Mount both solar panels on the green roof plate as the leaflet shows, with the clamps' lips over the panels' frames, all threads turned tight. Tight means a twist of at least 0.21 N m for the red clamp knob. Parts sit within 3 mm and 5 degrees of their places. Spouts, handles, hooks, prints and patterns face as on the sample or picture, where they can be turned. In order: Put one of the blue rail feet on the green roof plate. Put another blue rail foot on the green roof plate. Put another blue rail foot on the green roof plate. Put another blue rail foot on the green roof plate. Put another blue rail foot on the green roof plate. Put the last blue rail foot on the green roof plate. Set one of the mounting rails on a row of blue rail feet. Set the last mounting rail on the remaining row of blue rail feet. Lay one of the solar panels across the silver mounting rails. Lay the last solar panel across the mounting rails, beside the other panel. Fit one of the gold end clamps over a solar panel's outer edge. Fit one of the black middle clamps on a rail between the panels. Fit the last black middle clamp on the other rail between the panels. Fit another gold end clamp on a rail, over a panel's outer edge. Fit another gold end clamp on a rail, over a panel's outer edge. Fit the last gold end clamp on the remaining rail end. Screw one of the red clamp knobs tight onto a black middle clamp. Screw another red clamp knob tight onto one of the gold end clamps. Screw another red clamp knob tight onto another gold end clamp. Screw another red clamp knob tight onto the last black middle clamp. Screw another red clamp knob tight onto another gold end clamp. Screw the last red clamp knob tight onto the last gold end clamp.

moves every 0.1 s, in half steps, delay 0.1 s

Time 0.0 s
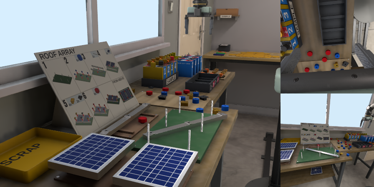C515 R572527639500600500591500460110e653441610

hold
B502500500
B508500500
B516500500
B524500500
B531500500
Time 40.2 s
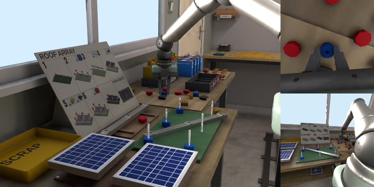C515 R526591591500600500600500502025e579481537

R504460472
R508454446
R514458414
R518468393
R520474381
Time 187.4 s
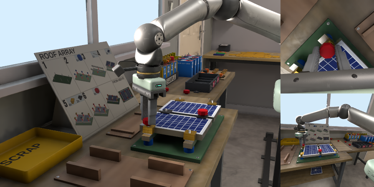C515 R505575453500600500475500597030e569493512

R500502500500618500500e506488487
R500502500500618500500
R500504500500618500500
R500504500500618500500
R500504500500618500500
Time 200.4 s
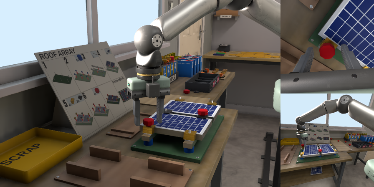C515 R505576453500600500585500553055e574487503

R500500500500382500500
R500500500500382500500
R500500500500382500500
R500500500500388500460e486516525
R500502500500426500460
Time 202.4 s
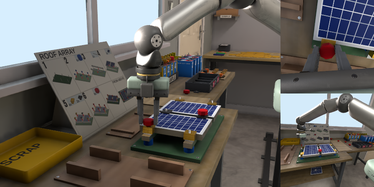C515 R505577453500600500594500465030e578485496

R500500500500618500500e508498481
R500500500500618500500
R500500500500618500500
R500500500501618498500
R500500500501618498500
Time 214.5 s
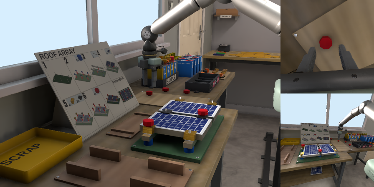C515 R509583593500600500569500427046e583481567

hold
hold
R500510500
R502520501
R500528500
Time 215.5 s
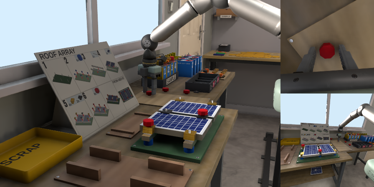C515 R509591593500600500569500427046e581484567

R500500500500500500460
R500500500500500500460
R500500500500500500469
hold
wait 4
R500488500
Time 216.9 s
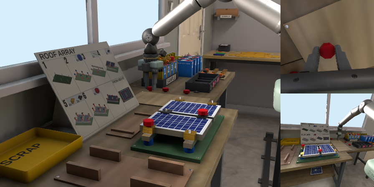C515 R511583582500600500584500446030e585476564

R515482383500428500500
R516482379500426500500
R516484379499426498500
R516484379499426498500
R516484379500426500500
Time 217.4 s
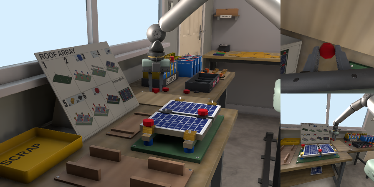C515 R516578549500600500599500513030e589466554

R516484379500426500500
R516484379500426500500
R516484379498426499500
R518484380498426499500
R516486379500426500500e491502474
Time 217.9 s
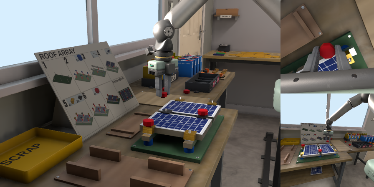C515 R521574516500600500566500575030e589463545

R516486379500426500500
R515488381498426499500
R516492379498426499500
R516494379500426500500
R516496379500426500500
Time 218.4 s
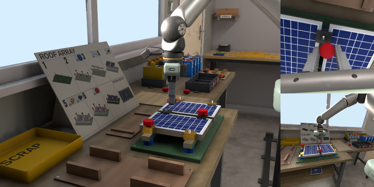C515 R526571483500600500501500600030e584467535

R516500379500424500500
R516500379498424501500
R516498379498426501500
R515502390500434500500
R512506405500442500500
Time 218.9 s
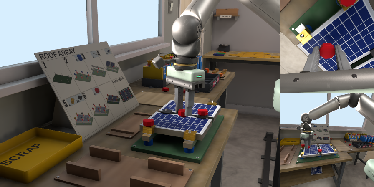C515 R531571450500600500436500577030e577476520

R509508438500460500500
R504508468500480500500
R502506488498492499500
R501502496
hold
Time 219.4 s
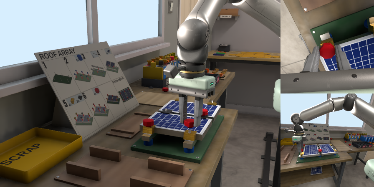C515 R533572441500600500422501562030e575481514

R500500500
hold
R499504502
R500508500
R500514500
R500514500
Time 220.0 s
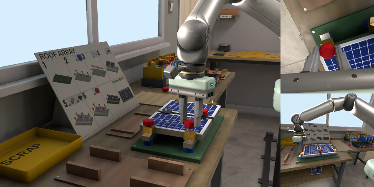C515 R533574441500600500422501562030e575481514

R500512500
R500508500500508500500
R500504500500550500500e504496493
R500502500500594500500
R500502500500614500500
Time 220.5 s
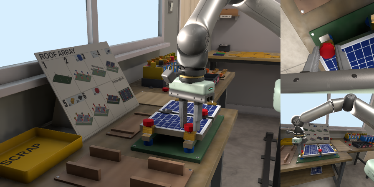C515 R532576441500600499440501580030e576480512

R500502500500618500500
R500502500500618500500
R500502500500618500500
R500502500500618500500e516486474
R500502500500618500500
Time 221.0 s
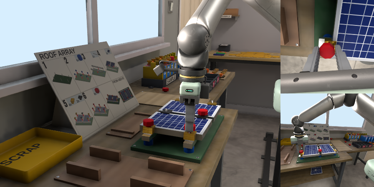C515 R532576441500600500545501589030e582474505

R500502500500618500500
R500502500500618500500
R500502500500616500500
R500502500500616500500
R500502500500618500500
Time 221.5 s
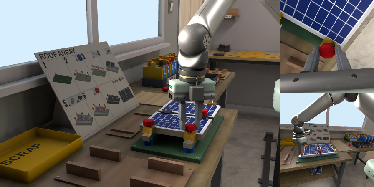C515 R532576441500600500599500488030e588471496

R500502500500618500500
R500502500500618500500e516496474
R500502500500618500500
R500502500500618500500
R500502500500616500500
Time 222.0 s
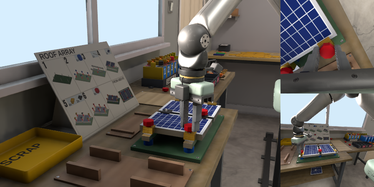C515 R532576441500600500543500409030e593470488

R500502500500616500500
R500502500500618500500
R500502500500618500500
R500502500500618500500
R500502500500616500500
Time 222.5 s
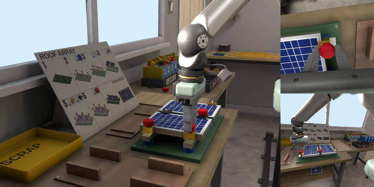C515 R532576441500600500438500422030e599470480

R500502500500616500500e516504476
R500502500499618502500
R500502500500618500500
R500502500500618500500
R500502500502618501500
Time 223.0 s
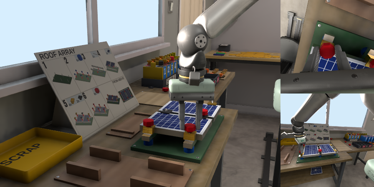C515 R532576441501600500402501521030e604472472

R500502500502618501500
R500502500500608500500
R500502500500568500500
hold
hold
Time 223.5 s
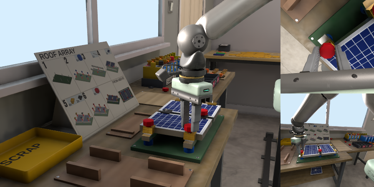C515 R532576441500600500453501588030e608475466

hold
R500502500500500500510
R500502500500500500507
hold
hold
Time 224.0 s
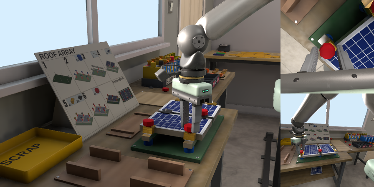C515 R532576441500600500453501588037e608475466

R500500500502472501519
R500500500502424501500
R500500500500392500500
R500500500500384500500
R500500500500382500500e478486537
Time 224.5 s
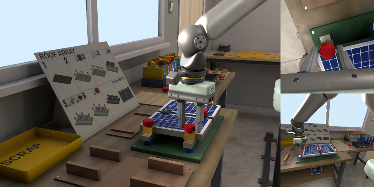C515 R532576441500600501407500537037e605472471

R498500499498382499500
R499500502500382500500
R501500498500382500500
R501500498500382500500
R499500502500382500500
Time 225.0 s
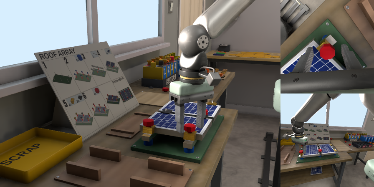C515 R532576441499600500435500424056e599470480

R502500501501382498500
R500500500501382498500
R498500499500382500500
R500500500500382500500
R502500501500382500500e477502535
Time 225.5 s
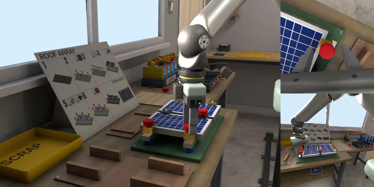C515 R532576441500600500530500405056e593470488

R500502500500382500500
R499500502500382500500
R500500500500382500500
R500500500500384500500
R500500500500382500500
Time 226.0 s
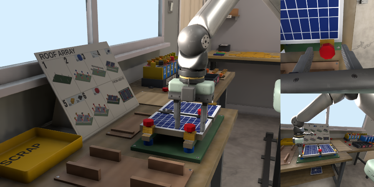C515 R532576441500600500600500496056e587471496

R500500500500382500500
R500500500500382500500
R500500500500382500500e475516532
R500500500500382500500
R500502500500382500500
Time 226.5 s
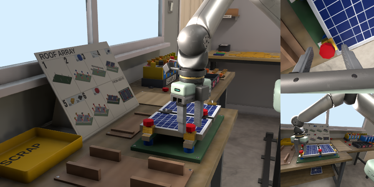C515 R532576441500600500556500583056e581475505

R501500498500382500500
R500500500500382500500
R499500502500382500500
R500500500500410500460e482520524
R500500500500456500460
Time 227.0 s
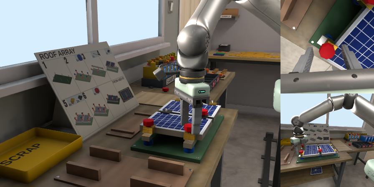C515 R532576441500600500457500590043e576480511

R500502500500490500460
R500502500500500500490
R500502500500528500490
R500502500500576500490
R500502500500608500500
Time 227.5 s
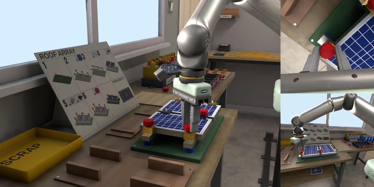C515 R532576441500600500477500597030e577479510

R500502500500618500500
R500502500500618500500
R500502500500618500500
R500502500500618500500
R500502500500618500500e518488474
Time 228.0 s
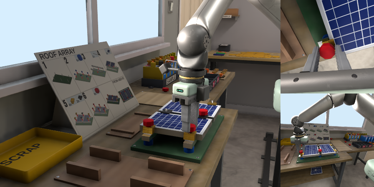C515 R532576441500600500577500563030e583474502

R500502500500618500500
R500502500500618500500
R500502500502618501500
R500502500502618501500
R500502500500618500500
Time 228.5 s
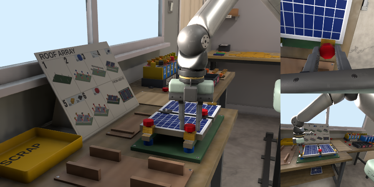C515 R532576441500600500586500448030e589471494

R500502500499618502500
R500502500500618500500e519496472
R500502500500618500500
R500502500500618500500
R500502500500618500500
